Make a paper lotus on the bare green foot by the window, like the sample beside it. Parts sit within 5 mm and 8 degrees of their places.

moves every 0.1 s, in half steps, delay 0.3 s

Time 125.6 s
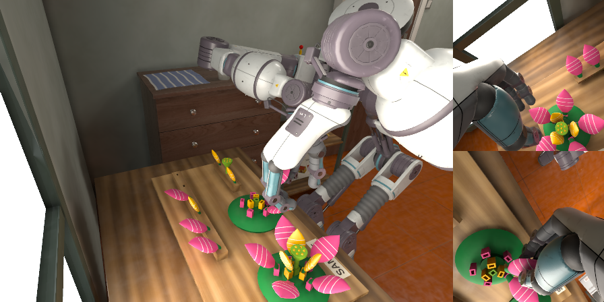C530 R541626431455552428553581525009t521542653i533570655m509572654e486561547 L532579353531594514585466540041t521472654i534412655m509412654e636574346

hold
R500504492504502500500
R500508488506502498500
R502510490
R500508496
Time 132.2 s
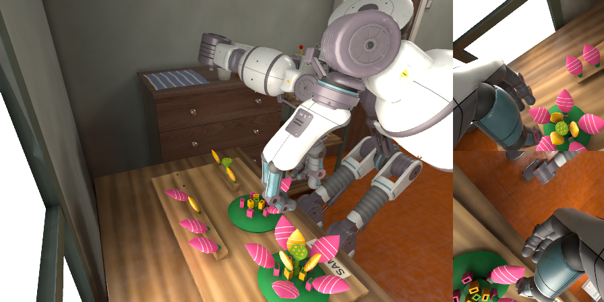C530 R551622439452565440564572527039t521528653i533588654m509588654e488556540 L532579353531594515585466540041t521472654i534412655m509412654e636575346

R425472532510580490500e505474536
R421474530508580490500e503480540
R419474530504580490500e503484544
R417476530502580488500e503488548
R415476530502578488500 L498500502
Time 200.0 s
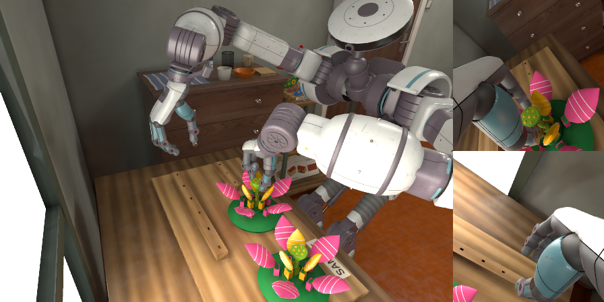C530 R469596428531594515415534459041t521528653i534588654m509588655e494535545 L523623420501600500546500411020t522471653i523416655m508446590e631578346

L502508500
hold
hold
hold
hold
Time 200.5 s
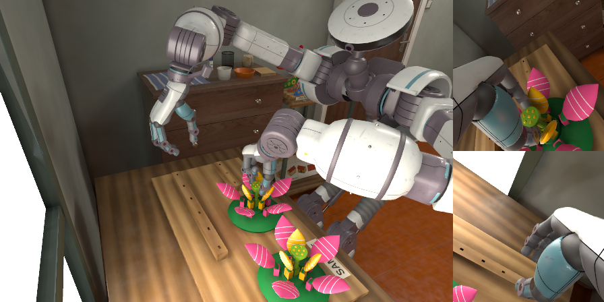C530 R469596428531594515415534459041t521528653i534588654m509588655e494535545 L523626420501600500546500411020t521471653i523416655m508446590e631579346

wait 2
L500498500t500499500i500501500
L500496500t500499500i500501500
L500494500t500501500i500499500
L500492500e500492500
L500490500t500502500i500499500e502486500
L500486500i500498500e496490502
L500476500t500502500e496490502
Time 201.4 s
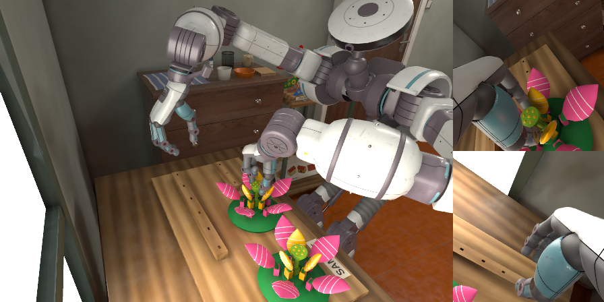C530 R469596428531594515415534459041t521528653i534588654m509588655e494535545 L523626420501600500546500411020t521471653i523415655m508446590e631579346

L500468500i499496500m500500501
L498450500t501500500m500500502
L500436500
L500416500m500500502e492466504
L500402502e488456506
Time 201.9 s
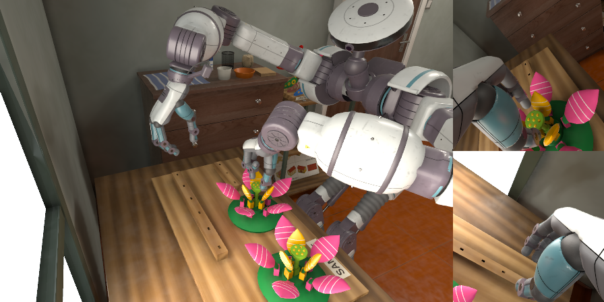C530 R469596428531594515415534459041t521528653i534588654m509588655e494535545 L523621420501600500546500411024t521473653i523413655m508446590e631576346

L500408502e488462506
L500424502e488472506
L500448500e494478504
L500466498
L500482498
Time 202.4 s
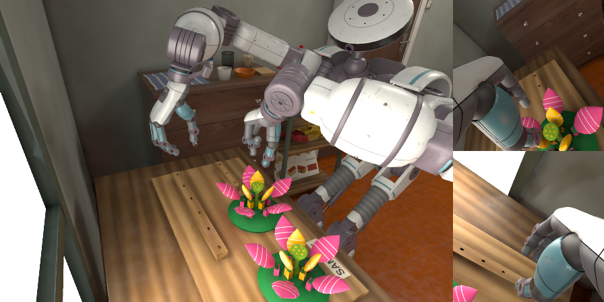C530 R469596428531594515415534459041t521528653i534588654m509588655e494535545 L523600420500600500546500411025t522473653i522410655m509446593e629568347

hold
L500500500500502500500
hold
hold
hold
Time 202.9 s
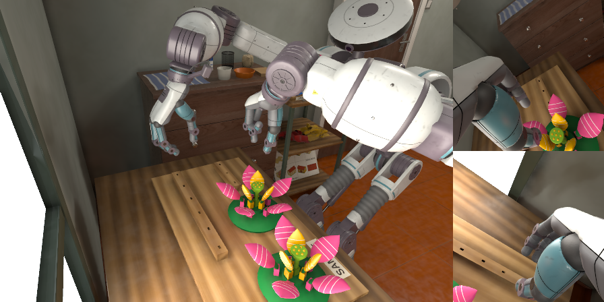C530 R469596428531594515415534459041t521528653i534588654m509588655e494535545 L523591420501600500546500411025t522473653i522410655m509446593e628565348

hold
hold
hold
hold
hold
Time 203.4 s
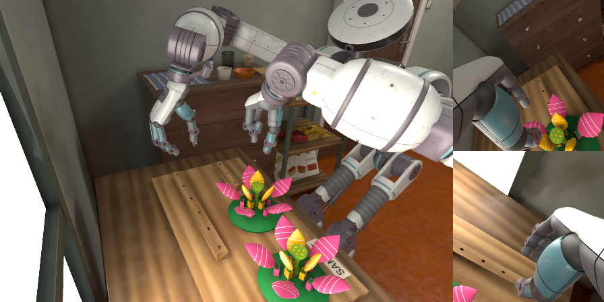C530 R469596428531594515415534459041t521528653i534588654m509588655e494535545 L523591420501600500545500411025t522473653i522410655m509446593e628565348

hold
hold
hold
hold
hold
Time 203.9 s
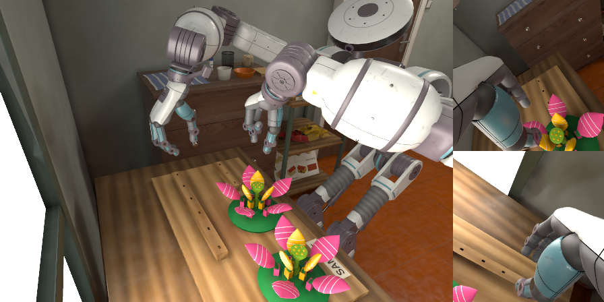C530 R469596428531594515415534459041t521528653i534588654m509588655e494535545 L523591420501600500545500411025t522473653i522410655m509446593e628565348

done
